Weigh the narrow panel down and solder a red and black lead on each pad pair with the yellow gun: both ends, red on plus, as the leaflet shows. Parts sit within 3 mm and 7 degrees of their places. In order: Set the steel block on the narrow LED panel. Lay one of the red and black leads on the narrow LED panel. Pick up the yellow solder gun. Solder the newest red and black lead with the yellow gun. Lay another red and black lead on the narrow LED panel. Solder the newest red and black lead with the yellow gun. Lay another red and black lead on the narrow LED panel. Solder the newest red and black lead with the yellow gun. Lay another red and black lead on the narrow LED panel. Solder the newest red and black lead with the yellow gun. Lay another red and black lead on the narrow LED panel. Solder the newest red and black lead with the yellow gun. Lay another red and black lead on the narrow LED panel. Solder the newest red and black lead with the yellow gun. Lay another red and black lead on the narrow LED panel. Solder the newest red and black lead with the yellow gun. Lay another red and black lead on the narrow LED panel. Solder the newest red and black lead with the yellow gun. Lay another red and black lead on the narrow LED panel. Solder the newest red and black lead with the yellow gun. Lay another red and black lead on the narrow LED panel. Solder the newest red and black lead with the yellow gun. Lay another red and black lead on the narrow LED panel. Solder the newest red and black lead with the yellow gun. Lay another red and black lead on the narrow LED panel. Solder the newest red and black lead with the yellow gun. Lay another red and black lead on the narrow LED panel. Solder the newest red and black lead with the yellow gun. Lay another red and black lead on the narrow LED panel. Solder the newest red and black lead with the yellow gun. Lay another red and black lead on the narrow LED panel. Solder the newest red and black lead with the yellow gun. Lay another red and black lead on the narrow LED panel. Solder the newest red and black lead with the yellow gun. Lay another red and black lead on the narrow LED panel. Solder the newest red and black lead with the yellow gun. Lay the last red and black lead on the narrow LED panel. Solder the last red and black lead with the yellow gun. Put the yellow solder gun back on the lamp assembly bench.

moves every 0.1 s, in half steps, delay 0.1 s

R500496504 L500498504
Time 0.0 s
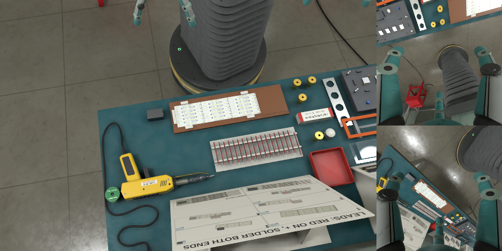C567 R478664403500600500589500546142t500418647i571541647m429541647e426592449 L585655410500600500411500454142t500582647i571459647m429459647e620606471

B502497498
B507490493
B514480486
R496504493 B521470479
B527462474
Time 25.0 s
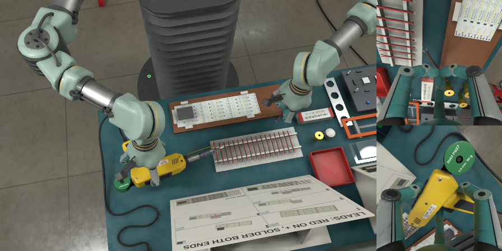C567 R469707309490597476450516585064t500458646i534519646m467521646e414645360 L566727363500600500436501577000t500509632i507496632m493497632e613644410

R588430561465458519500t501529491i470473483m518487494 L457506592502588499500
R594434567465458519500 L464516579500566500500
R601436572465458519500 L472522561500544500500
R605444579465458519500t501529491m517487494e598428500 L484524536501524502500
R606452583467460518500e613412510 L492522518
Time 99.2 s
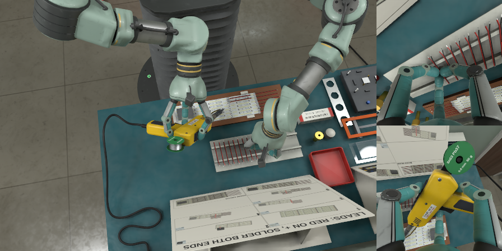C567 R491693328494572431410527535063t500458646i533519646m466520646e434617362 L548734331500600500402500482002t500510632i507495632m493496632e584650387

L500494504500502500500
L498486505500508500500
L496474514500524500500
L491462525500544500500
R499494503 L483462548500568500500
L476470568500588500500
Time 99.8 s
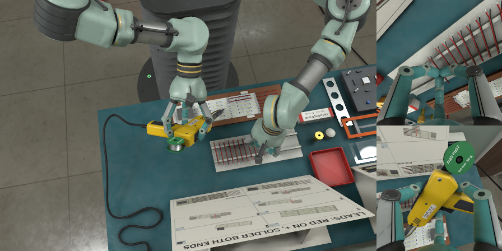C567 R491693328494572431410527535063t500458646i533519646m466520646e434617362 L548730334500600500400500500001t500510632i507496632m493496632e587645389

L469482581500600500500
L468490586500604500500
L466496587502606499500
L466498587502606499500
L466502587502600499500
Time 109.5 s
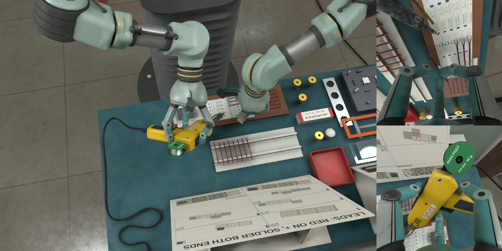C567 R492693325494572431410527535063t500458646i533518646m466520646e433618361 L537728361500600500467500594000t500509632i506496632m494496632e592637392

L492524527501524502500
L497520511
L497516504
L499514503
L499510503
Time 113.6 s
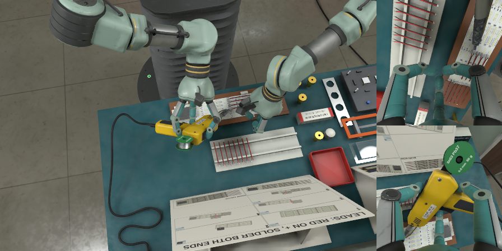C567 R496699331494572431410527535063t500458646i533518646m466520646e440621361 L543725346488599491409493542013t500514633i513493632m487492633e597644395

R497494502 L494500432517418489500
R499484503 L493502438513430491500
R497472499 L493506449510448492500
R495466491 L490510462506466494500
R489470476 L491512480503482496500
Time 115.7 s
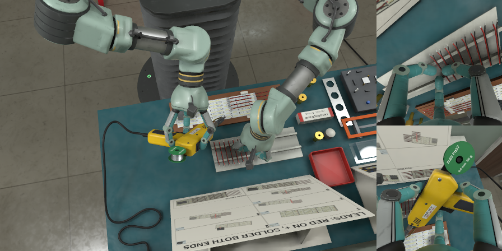C567 R492693322494572431410527535063t500458646i533518646m466520646e433619361 L540733330500600500402500482013t500514633i513493632m487492633e579650385

L507502505
Lt500496500i497502500m504502500
L505502504i496502500
Lt500495500i496502500m504503500
Lt500496500i496502500m504503500
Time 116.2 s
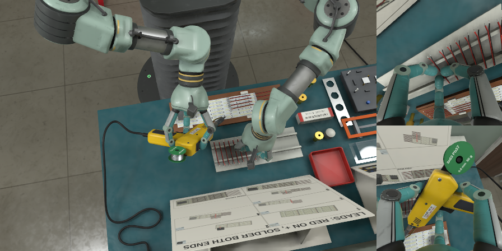C567 R492693322494572431410527535063t500458646i533518646m466520646e433619361 L542734330500600500402500482006t500510632i510494632m490494633e580651385

Lt500501500i496502500m504503500
Li496503500m505503500
Lt500499500i498502500m503502499
Lt500496499i498502498m503502497
Lt500495498i496502496m504503496
L499494503500502500500
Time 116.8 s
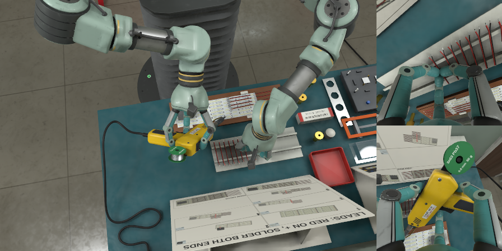C567 R492693322494572431410527535063t500458646i533518646m466520646e433619361 L542734330500600500402500482001t500510633i506496632m493496633e580651385

L498488505500508500500
L499474510500524500500
L496464518500544500500
L494462538500568500500
L489470559500586500500
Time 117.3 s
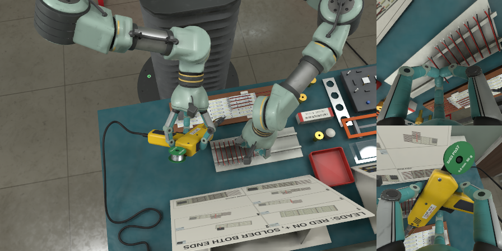C567 R492693322494572431410527535063t500458646i533518646m466520646e433619361 L541729333500600500400500507000t500509632i506496632m494496632e582646386

L488480573500600500500
L486488578500604500500
L486494578500606500500
L486498578500606500500
L486504578502600499500
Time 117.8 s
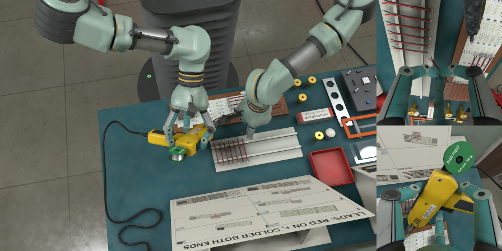C567 R492693322494572431410527535063t500458646i533518646m466520646e433619361 L538727350500600499436501577000t500509632i506496632m494496632e589640390

L487510576502588499500
L488516561502566499500
L492524543501544502500
L495524523501524502500
L498520513
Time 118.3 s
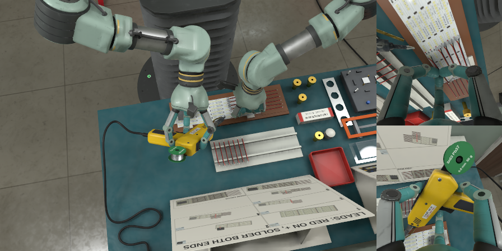C567 R492693322494572431410527535063t500458646i533518646m466520646e433619361 L536731362500600500480500598000t500509632i506496632m494496632e591640391

L500514504
L499512503
L498510501
L498508501i497502497m503502497
Lt500499499i499501498m501501498
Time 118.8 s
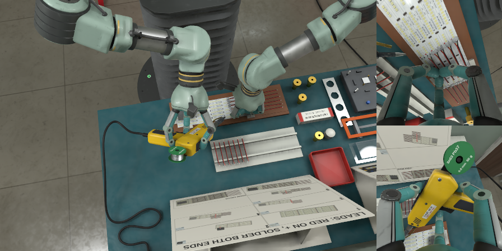C567 R492693322494572431410527535063t500458646i533518646m466520646e433619361 L536734362500600500482500598000t500509632i506496632m494496632e591642391

L499500503t500503500i503499500m497499499
Lt500506501i506497501m494497501
Lt500506501i507497501
Lt500506502m496498501
hold
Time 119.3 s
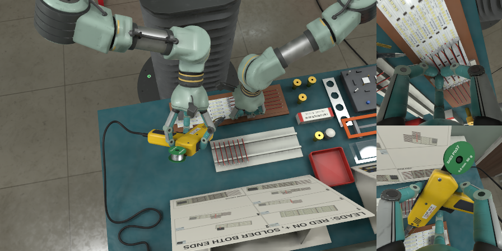C567 R492693322494572431410527535063t500458646i533518646m466520646e433619361 L536734362500600500481500598010t500513631i512493632m489494632e591642391

Lt500504502i501500500m498499500
Lt500504502
R503496505 L500494504
R506498510 L500490504t500504503
R514500517 L502486503499500510500
R519502522 L505486502495500521500t500500501i499500500
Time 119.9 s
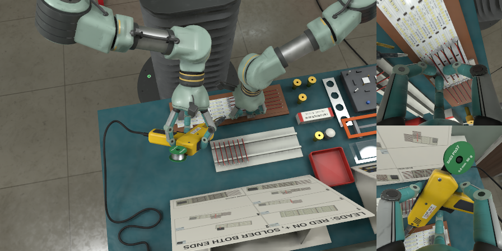C567 R493694323494572431410527535063t500458646i533518646m466520646e435619361 L536733362498600500481500598016t500517634i513493632m487493632e592641392

R520506523 L508484502492500534500t500498499
R518512520 L511484503491500542500
R513514516 L510484501491500542500t500498499
R508510510 L508488502493500533500
R500504504 L504490500495500521500
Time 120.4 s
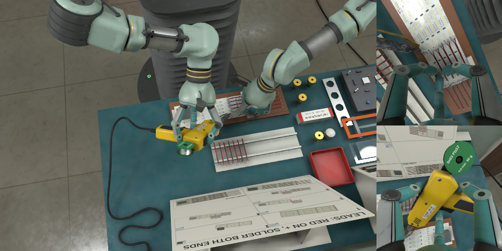C567 R497697327494572431410526535063t500458646i533518646m466520646e439621361 L538730362470595495481500598014t500515633i512493632m487493632e607648404

hold
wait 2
L497498504
hold
R497498504
R497500504
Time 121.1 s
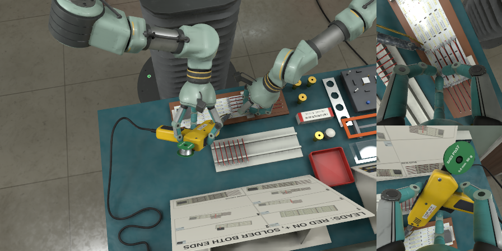C567 R497697327494572431410527535063t500458646i533518646m466520646e439621360 L538730362467594494481500598013t500515633i512493632m487493632e609649406

R497504504 L501494502500498500500
R497504504 L505490504502494499500
R497506502 L513484502503482498500
L517478498506466494500
R498494501 L515476478510446492500
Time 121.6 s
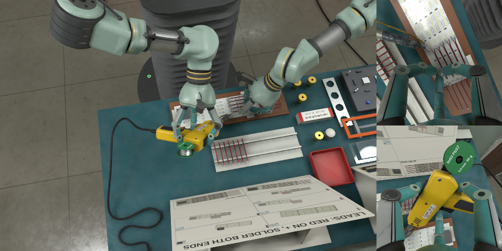C567 R497699327494572431410527535063t500458646i533519646m466520646e440622360 L539729362468594493475498597013t500515633i512493632m487493632e610647407

R500484504 L510478460513430491500
R499484510 L503484443517420489500
R496492514 L496490436518414488500
R497500511 L491492434518410488500
R497504506 L489496435517408486500
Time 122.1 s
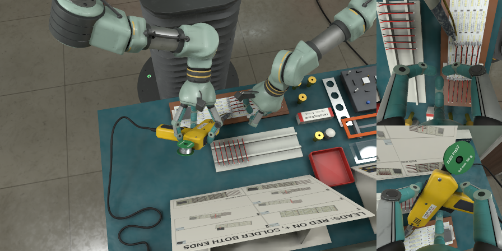C567 R497698328494572431410527535063t500458646i533518646m466520646e440621360 L542725351481598490426492567013t500515633i512493632m487493632e602645399

R497506502 L488496433517408486500
L487498434517410486500
R498494501 L486500437517418489500
R499482503 L486502442513430491500
R497472499 L486508453510448492500
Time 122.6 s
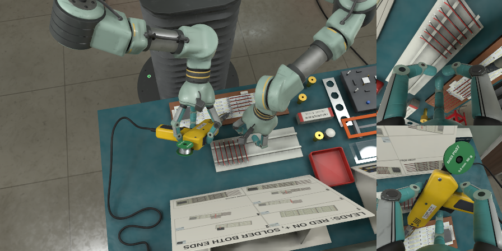C567 R497699328494572431410527535063t500458646i533518646m466520646e440621360 L539726335496600497400496502013t500515633i512493632m487493632e584645387

R493466492 L486510467506464494500
R487470477 L489512483503482496500
R482476464 L492508493
R482486460 L496506500
R485492465
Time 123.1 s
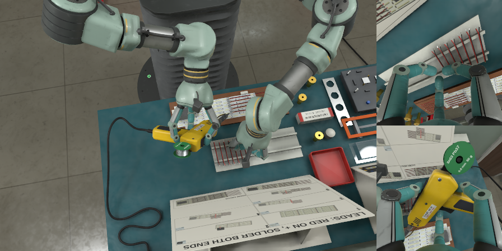C567 R494694323494572431410527535063t500458646i533518646m466520646e435619361 L537728329500600500402500481013t500515633i512493632m487493632e577648384

R490496478 L499498503500500500500
hold
hold
hold
L500506504
